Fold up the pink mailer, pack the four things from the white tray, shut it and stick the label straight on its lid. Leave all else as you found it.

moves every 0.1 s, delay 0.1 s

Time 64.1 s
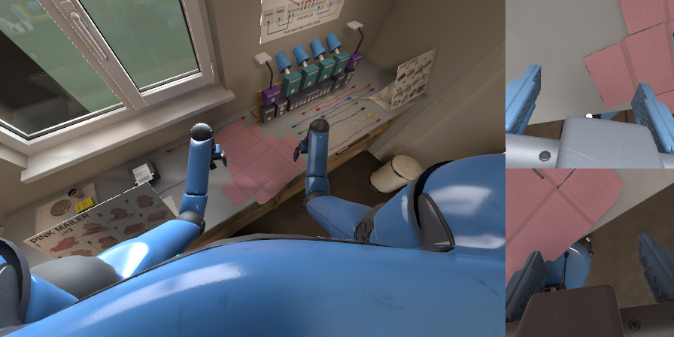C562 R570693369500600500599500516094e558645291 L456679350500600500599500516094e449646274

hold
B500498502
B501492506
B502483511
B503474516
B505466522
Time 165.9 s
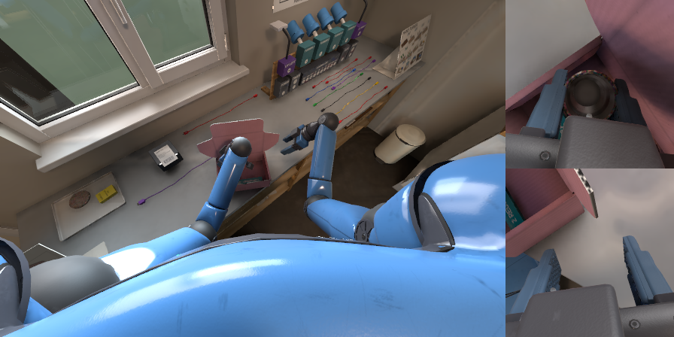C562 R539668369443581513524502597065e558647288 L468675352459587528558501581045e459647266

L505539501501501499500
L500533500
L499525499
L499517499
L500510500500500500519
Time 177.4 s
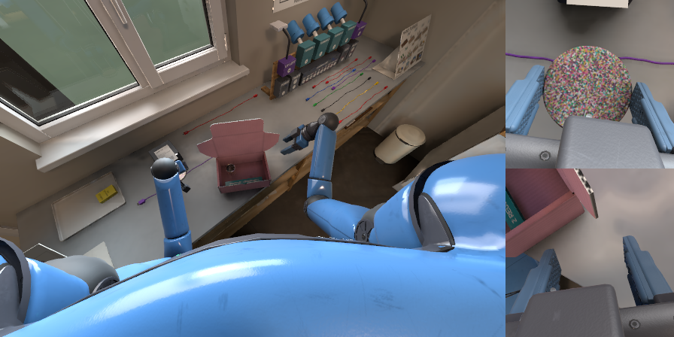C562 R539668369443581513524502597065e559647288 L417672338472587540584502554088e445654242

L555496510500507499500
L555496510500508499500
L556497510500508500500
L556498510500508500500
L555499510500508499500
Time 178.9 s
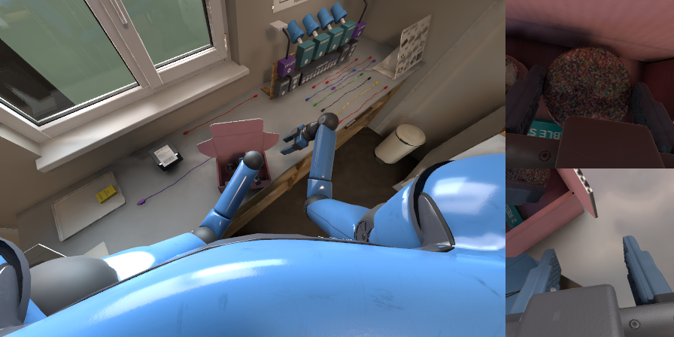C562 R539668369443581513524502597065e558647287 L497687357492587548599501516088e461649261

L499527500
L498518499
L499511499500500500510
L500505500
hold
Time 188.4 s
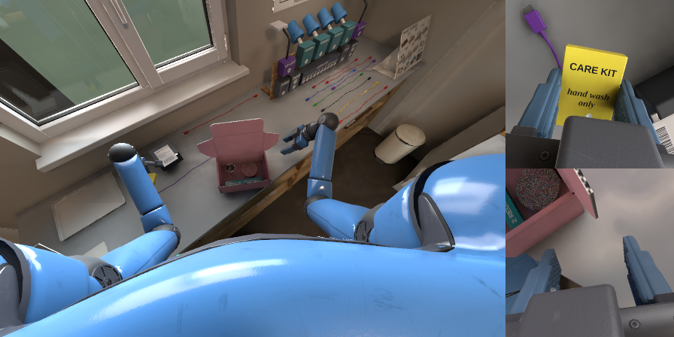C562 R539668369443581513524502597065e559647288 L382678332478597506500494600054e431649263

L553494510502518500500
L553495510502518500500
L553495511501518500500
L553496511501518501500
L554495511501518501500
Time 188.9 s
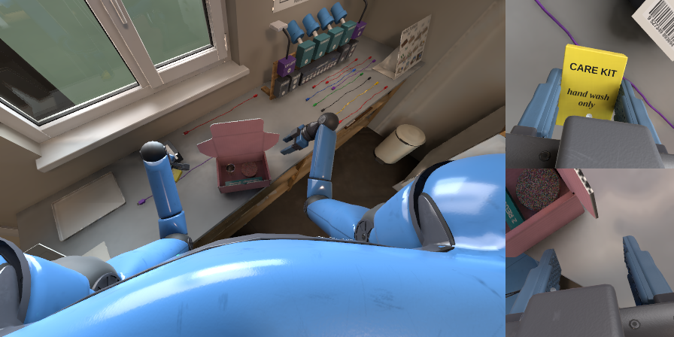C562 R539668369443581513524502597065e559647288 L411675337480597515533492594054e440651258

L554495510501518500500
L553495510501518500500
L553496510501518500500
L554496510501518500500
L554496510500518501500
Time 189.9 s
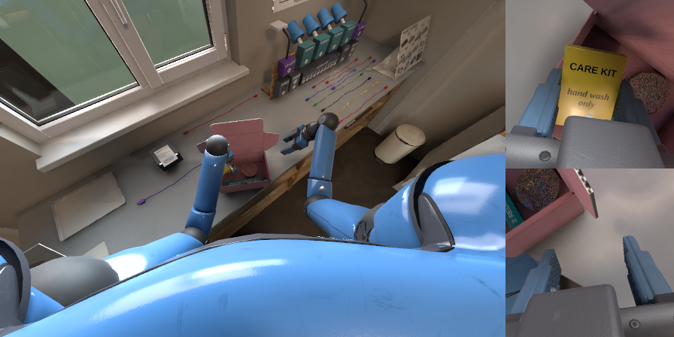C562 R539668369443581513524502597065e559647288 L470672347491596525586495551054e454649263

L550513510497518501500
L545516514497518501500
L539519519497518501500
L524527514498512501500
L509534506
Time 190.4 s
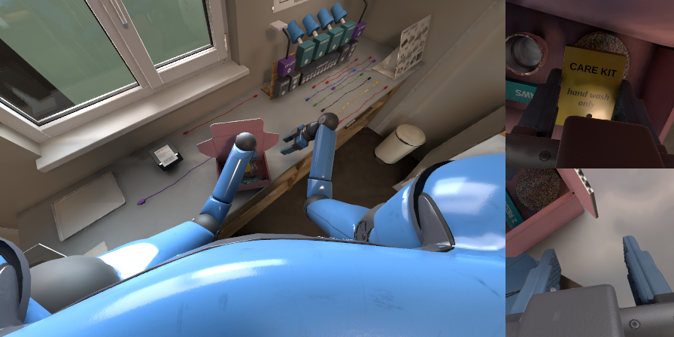C562 R539668369443581513524502597065e558647288 L495680354496598521598500519054e463644273

L500533501
L498527499
L499518499
L500510500500500500515
L500505500
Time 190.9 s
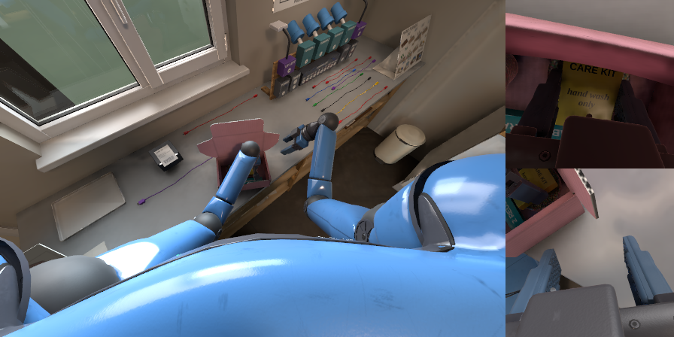C562 R539668369443581513524502597065e559647288 L497696355497598521599500515054e464645272

hold
hold
hold
hold
hold
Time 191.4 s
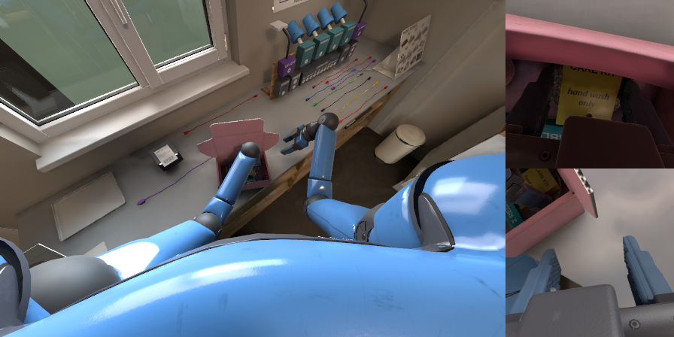C562 R539668369443581513524502597065e559647288 L497697355497598521599500515069e464645272

hold
L500489500
L500477500
L500466500
L498459499500501500500
L486460496500507499500
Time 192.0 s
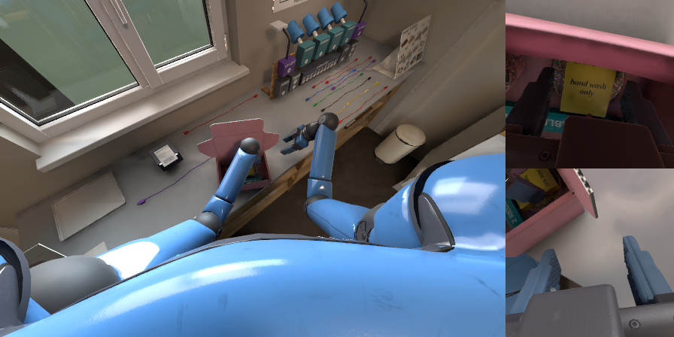C562 R539668369443581513524502597065e559647288 L497688355497598521599500515069e464644273

L473467491501514498500
L464474488502518498500
L461478487502518498500
L461484489503517498500
L462489491504517498497
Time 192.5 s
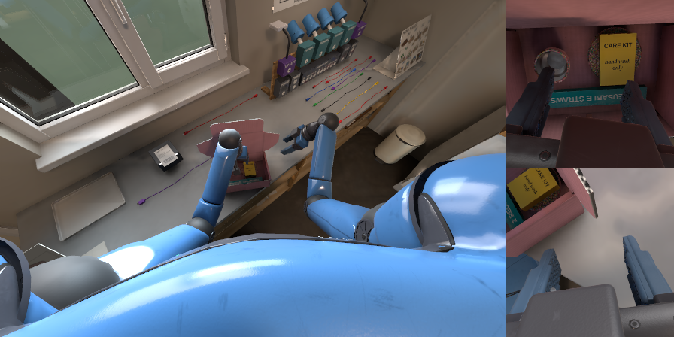C562 R539668369443581513524502597065e559647288 L481670350507597524599496487069e455648267

L463493492505517497500
L464495494506517497500
L465497495507516497500
L465498495507516497500
L466498495507516497500
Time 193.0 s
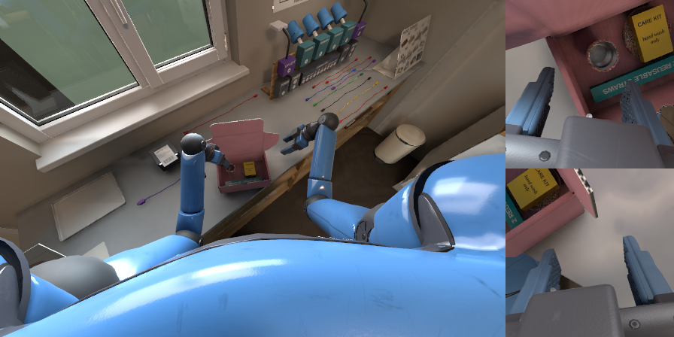C562 R539668369443581513524502597065e559647288 L463666347520594529591494459069e447651260

L467498496507516496500
L469498499507516496500
L471499501507516497500
L475498506507516497500
L478498512507516497500
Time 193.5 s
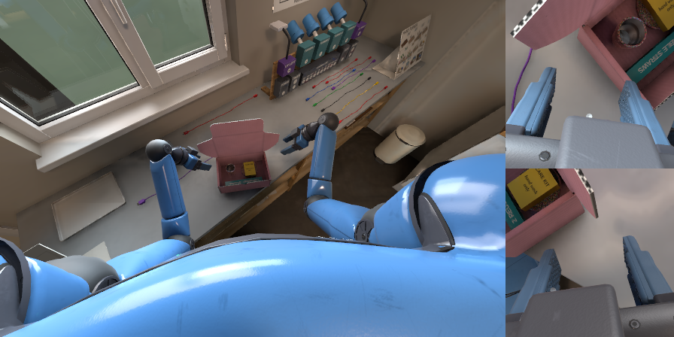C562 R539668369443581513524502597065e559647288 L444666346538586533571495430066e439651259

L482498516507516497500
L485498517507514497500
L491498511505508498500
hold
L500500500500500500500
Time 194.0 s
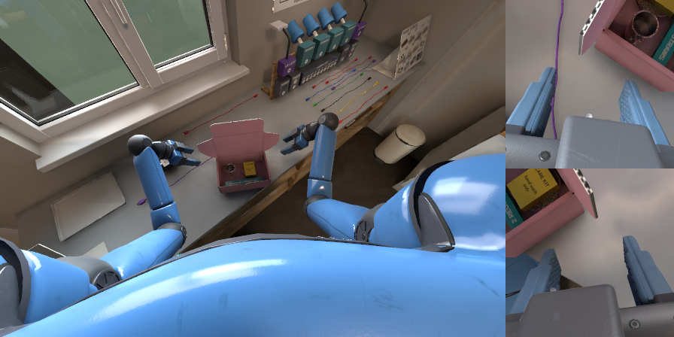C562 R539668369443581513524502597065e559647287 L436665353550581532553501415066e434648265

hold
hold
R500499500 L500499500
R500495500e500495499 L500495500e500495500
R500487500e500487499 L500487499e500487500
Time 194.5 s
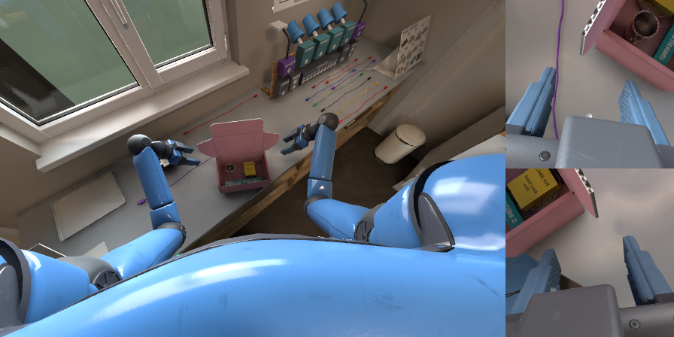C562 R539668369443581513524502597065e559647288 L436665353550581532553501415066e434648266

R500480499e500481500 L500479499e500481500
R500475499e500479501 L500475499e499479501
R500475500e500479501 L500475500e499479502
R500477500e500479501 L500477500e500479501
R500480500e500480500 L500480500e500479500
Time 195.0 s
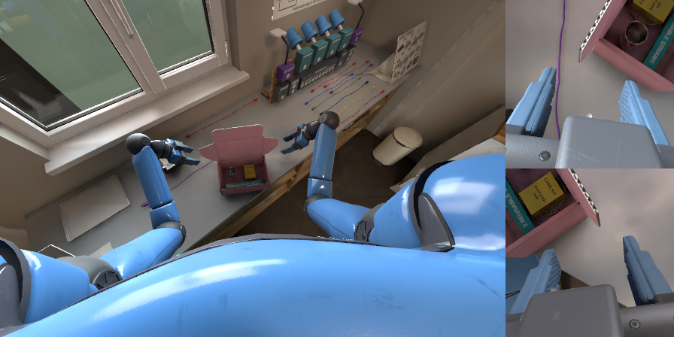C562 R539666369443581513524502597065e559647288 L436663353550581532553501415066e434648267

R500482500e500480499 L500482500e500480499
R500488499e500482497 L500488500e501482498
hold
hold
hold
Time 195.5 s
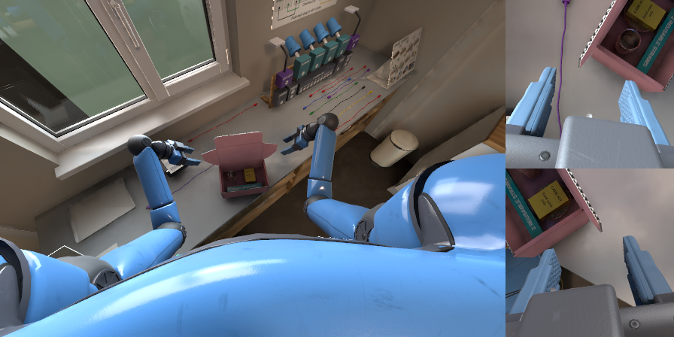C562 R539668369443581513524502597065e559647288 L436665353550581532553501415066e434648266

R500499501
hold
R494502500500498500500 L506504501500503500500
R480508500501492501500 L519517506499510500500
R472515501502489501485 L527526510499512500484
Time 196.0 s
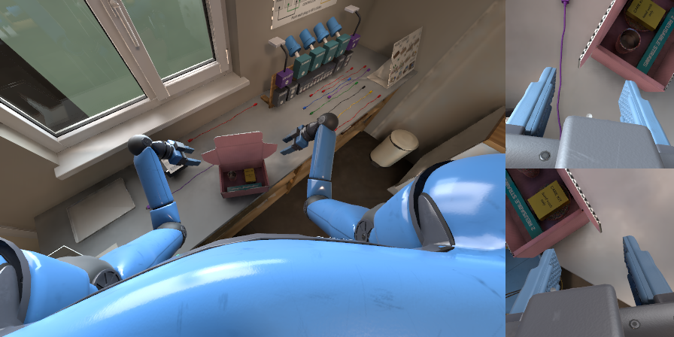C562 R538668369443581512523502597065e558647288 L437666353550581531552501414066e434648266

R475521502501493500500 L523526510500507500500
R483519502 L515520507
R493509500 L507510502
R499501499
hold
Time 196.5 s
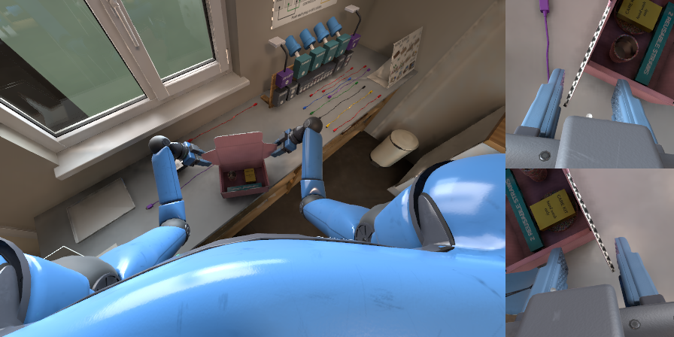C562 R527677370442581507513501599050e555647288 L447677357554581524541500409050e437648268

R500500499500500500460 L500499500500500500460
R500500500500500500460 L500499501500500500460
R500500501500500500464 L500499501500500500464
hold
hold
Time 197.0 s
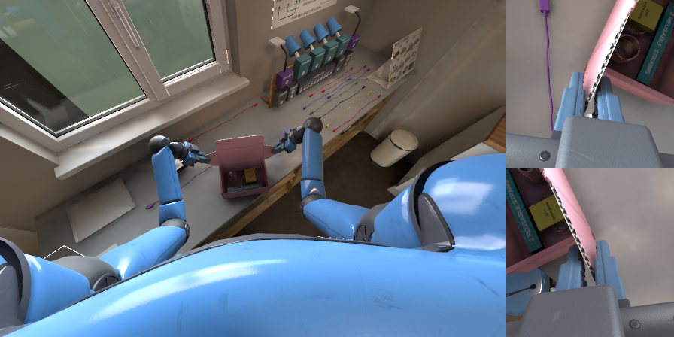C562 R527677370442581507513501599007e555647288 L447677357554581524541500409007e437648268

hold
hold
L500500500
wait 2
R499499496500508500500 L502499497500492500500
R499499493500515500500 L503499494500485500500
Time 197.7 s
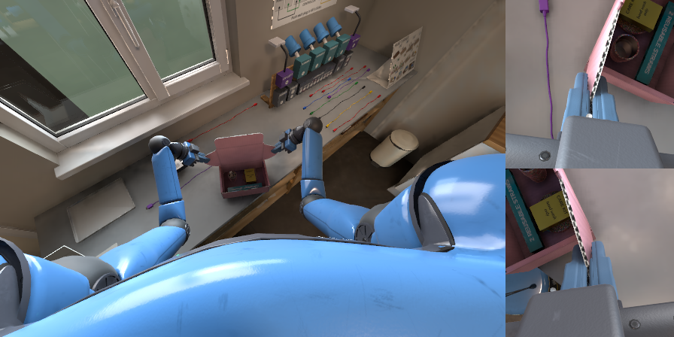C562 R527677370442581507512501599006e555647288 L447677357554581524541500409006e437647268

R498499491501518500500 L505499492500482501500
R497499491501518500500 L506499492500482501500
R496499491500517500500 L506500493500482500500
R495500492500517500500 L506500494500482500500
R495501493500518500500 L507501495500483500500
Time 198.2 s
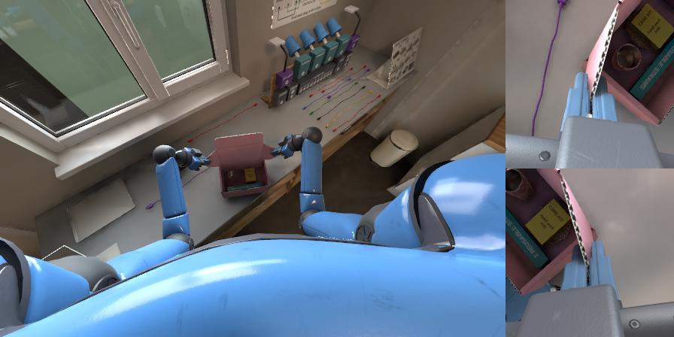C562 R526676366447581526545500589006e553652272 L449677354542581541570500429006e442652254

R494500493500518500500 L508500495500483500500
R494499493500517500500 L508500495500482500500
R494499493500517500500 L508499496501482500500
R493500494500517500500 L508500496501483500500
R493500494501517500500 L508500497500483500500
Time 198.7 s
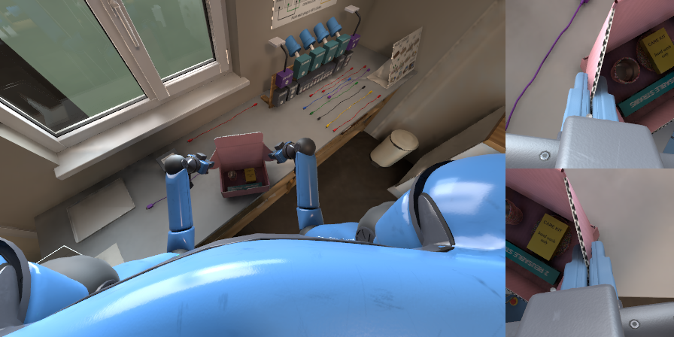C562 R524677362458581541570501571006e552653262 L453677351528581552588500453006e445653245

R493500495501518500500 L508500498500483500500
R493499495500518500500 L508500498500483500500
R492499496500517500500 L508499498500483500500
R492500496500517500500 L509499498500482500500
R492499497500517500500 L509500499500482500500
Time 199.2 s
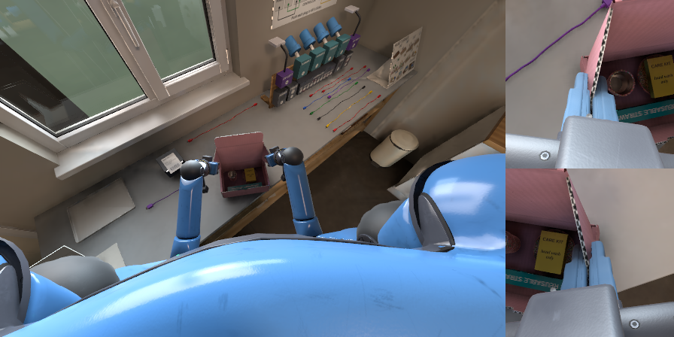C562 R520677360474581553590500544006e552654255 L457677350509581558599500484006e446654240

R492499497500517500500 L508500500500483500500
R492500498500517500500 L508500501500483500500
R493501498501516501500 L508501500501484500500
R496504494507510502500 L506504495508490501500
R500508489514503502500 L503508489514497502500
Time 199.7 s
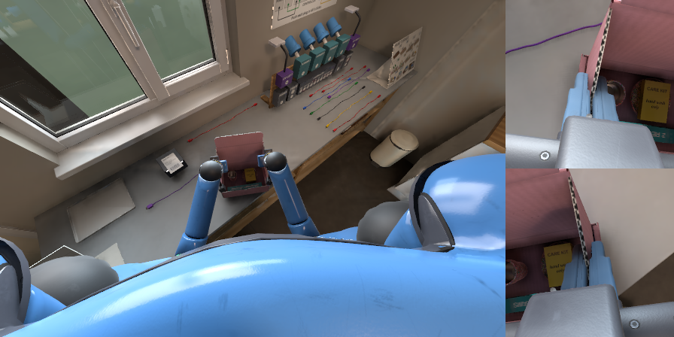C562 R516677359493581559599500512006e552654255 L461677350489581558598500518006e447654242

R502510485517500502500 L502510486517500503500
R502510486517500503500 L501511486517501503500
R502511488517500503500 L501512488517501503500
R502513490518500502500 L501513490518500503500
R502514491518500502500 L501514491517500503500
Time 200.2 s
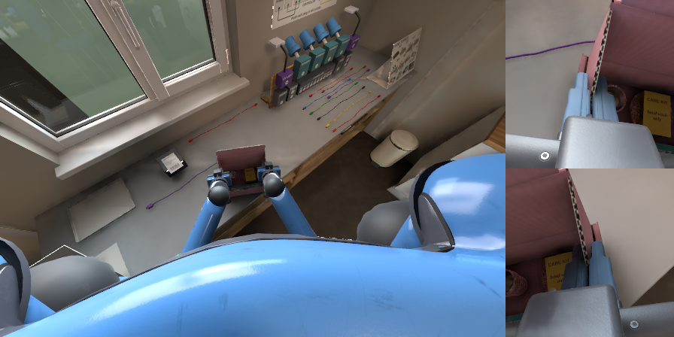C562 R517682353492559581600502509006e562652237 L462682344484558580598499520006e440653224

R502514491517500502500 L501515491516500503500
R502514493515499502500 L501514493515500502500
R501513494513500502500 L501513494514500502500
R500510495510500502500 L501511496510501502500
R499505498 L501506498505501501500
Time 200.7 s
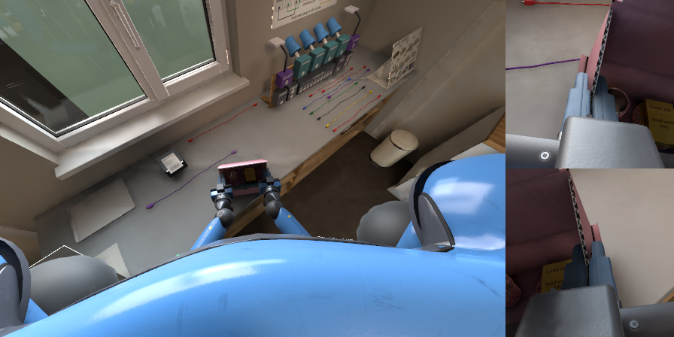C562 R517689348489530595599503510006e569649230 L463689340482530594598497520006e435651218

hold
R500500500
hold
L500501500499500500520
hold
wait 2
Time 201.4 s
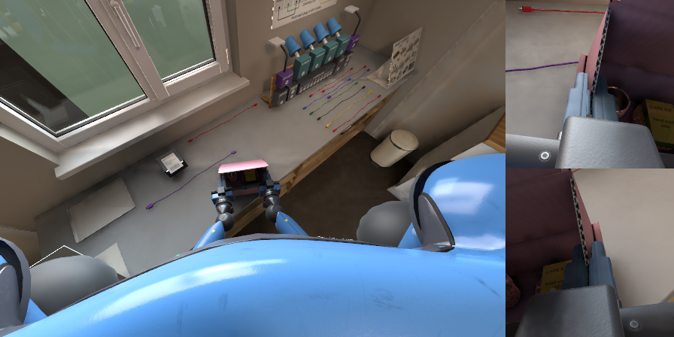C562 R517690347489526596599503511006e569649230 L463690339483525595598497519006e435651217

hold
L499500500
hold
hold
L501497492
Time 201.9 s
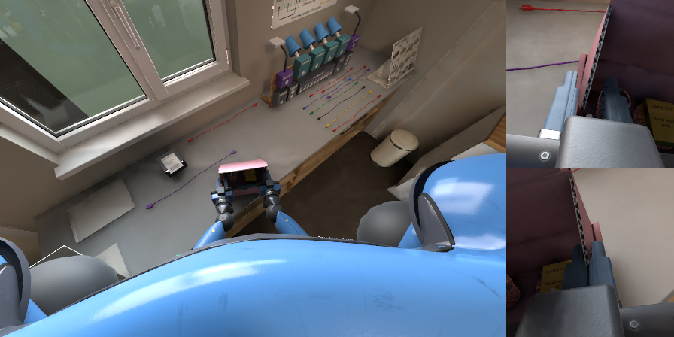C562 R517690347489526596599503511006e569649230 L463690339483526595598497519026e435651217

L505493474
L509488465499502503500
L514484470498506508500
L516482480496509512503
L517482487495510514500
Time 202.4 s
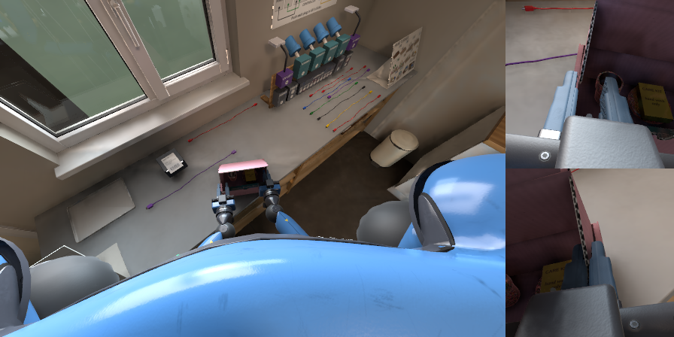C562 R517690348489526596599503511006e569649230 L467685327485527595599503515026e425648213

L517482491495511514504
L515481495495511513500
L512481497495511513500
L511483499495512513500
L510484500495512512505
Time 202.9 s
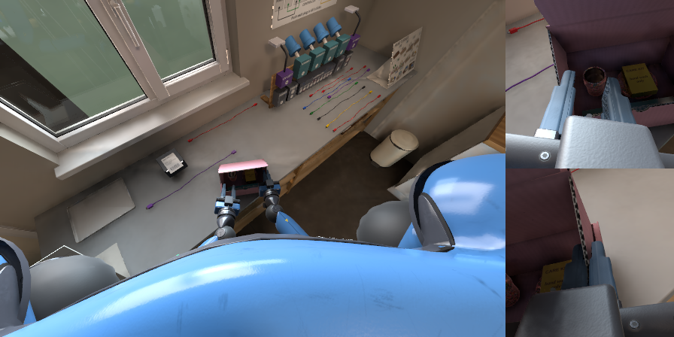C562 R517690347489526596599503511006e569649230 L475675322497534594596529493030e420646212

L509483501495511512500
L509484501495511513500
L510484501495512513500
L509484501495512512504
L508485500495512512500
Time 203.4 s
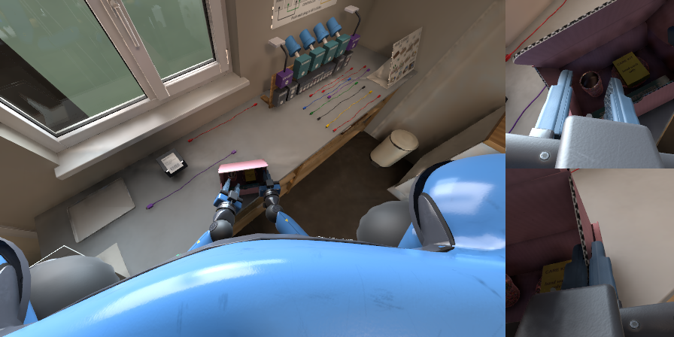C562 R517690347489526596599503511006e569649230 L481666322508543590582548469035e422647211

L509486501495512513500
L509486502495512513500
L508487502495512512504
L508489503495512512500
L508491505495513512500
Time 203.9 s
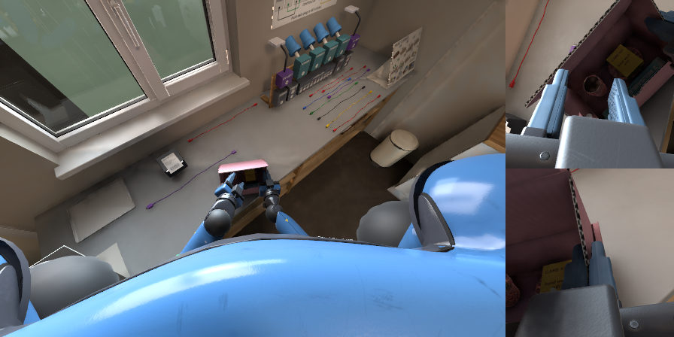C562 R517690347489526596599503511006e569649230 L485659322516555582560561448043e428649214

L507492507495513512500
L507493508495512512505
L507494509494512512500
L506495511494512512500
L506495511495513512500
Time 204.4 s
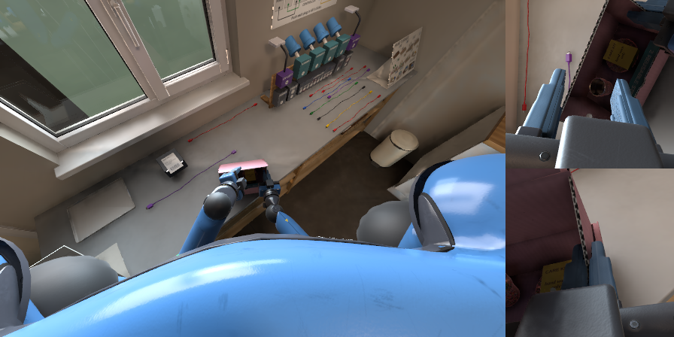C562 R517690347489526596599503511006e569649230 L490654326521568570527565429048e441653228

L506501513496510509492
L507513517497505504500
L506519519499501501480
L504517515
L503511509
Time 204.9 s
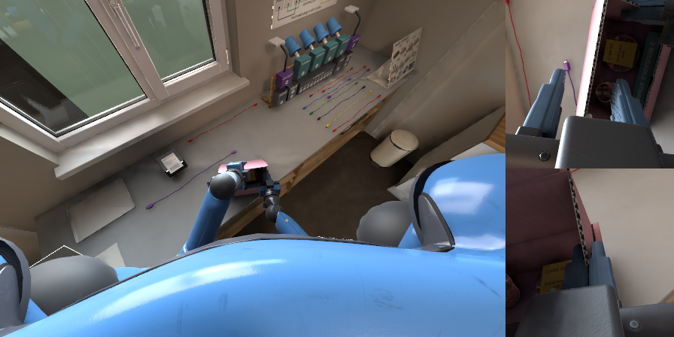C562 R517690347489526596599503511006e569649230 L493658334522574564511563423048e446654236

L501505504
L500501501
hold
L500499500500500500472
hold
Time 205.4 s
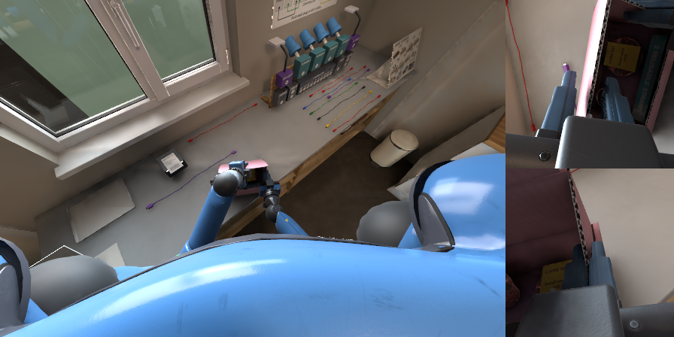C562 R517690347489526596599503511006e569649230 L494661337522573564511564424021e446654237

hold
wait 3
R500500501500500500520
hold
hold
hold
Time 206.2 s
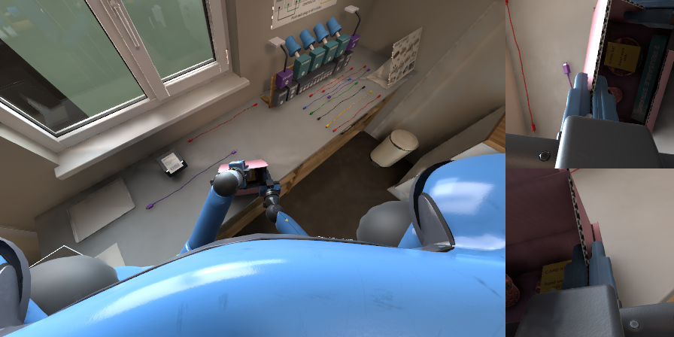C562 R517690347489526596599503511009e569649230 L494661337521573564512564424006e446654237

hold
hold
R501498491 L500501499502500501500
R503493474 L500501499506500501500
R506489468499499500500 L500502498508500501500
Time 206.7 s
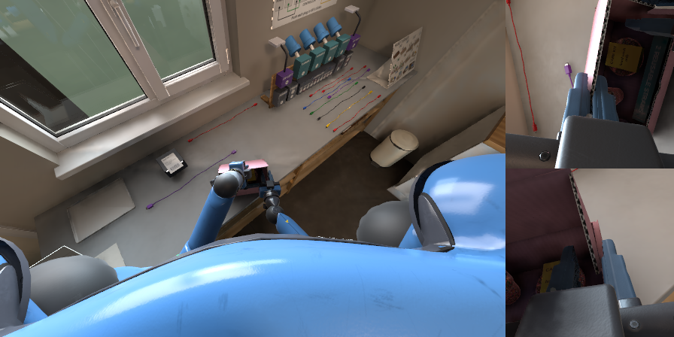C562 R518689342489526596599503511026e574648228 L494661336521571567511567426006e445654235

R510488480495497500500 L500502498507500501500
R511488493492496501500 L500501499505500501500
R511488498492495501500 L500501500505500501500
R511490501492496500508 L500501500505501501500
R510493505492497500500 L500501499504501501500
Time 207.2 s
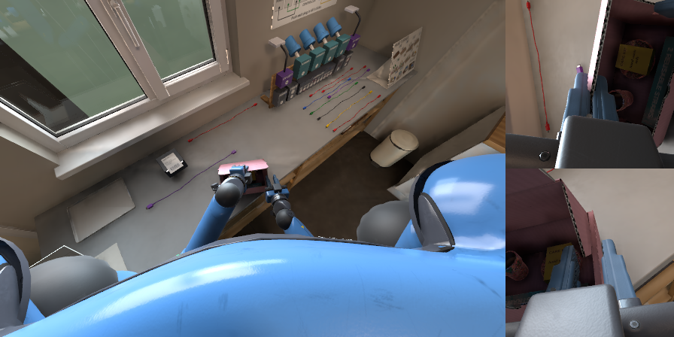C562 R523683337483537591598506516026e576644218 L494662336520564574510574434006e442654231

R509496508493497500500 L500501499504500501500
R510497509493497500500 L500501500504500501500
R510497510493497500511 L500501500505500501500
R508499514490497500500 L500501500506500501500
R506501520485496500506 L500502500508500502500
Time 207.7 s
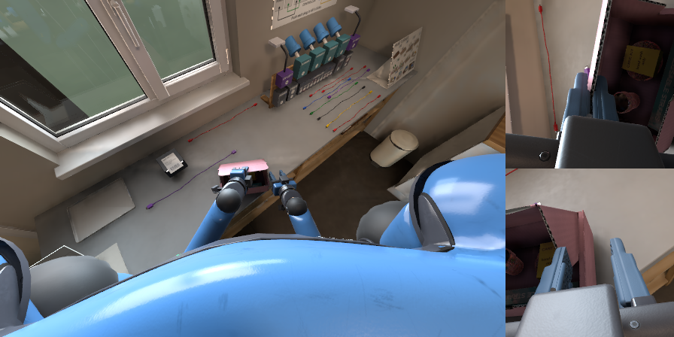C562 R529681341478550584598509520041e564644215 L494662336519558579509579440006e440653228

R504501523482495500500 L500502500510500502500
R502500523481495500506 L500503500510500502500
R501499521481496499500 L500503500510500502500
R502498519481497499506 L500503500511500502500
R502498518481497499500 L500502500511500502500
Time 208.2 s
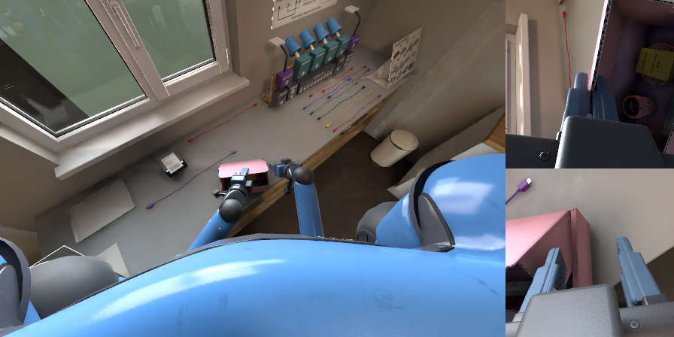C562 R531681353472574561596516524059e554652236 L494664335518544588507589454007e435652223

R501497518481496499506 L500502500510500502500
R499497519481496499500 L500502501510500502500
R496497518481497499506 L500502501510500502500
R492499517481497499500 L500502500511500502500
R487502516481497499507 L500502500511500503500
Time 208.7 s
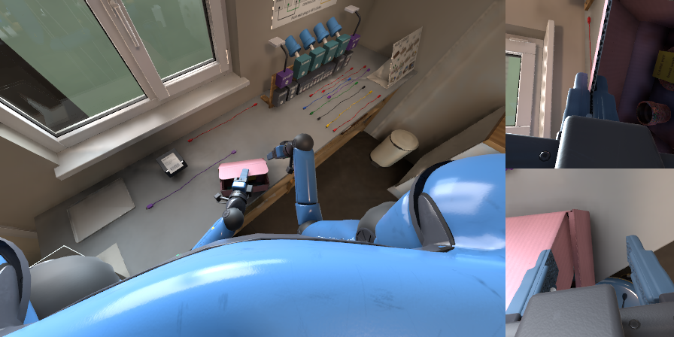C562 R530679363470591530594524523071e552653267 L494665335517527595505596471007e431651220

R478507515481496499500 L500503500510500503500
R469512515481496500500 L499503500510500502500
R462517515483497500500 L500502501510500502500
R457521515485498501500 L500502501511500502500
R456524513487498501500 L500502501510500502500
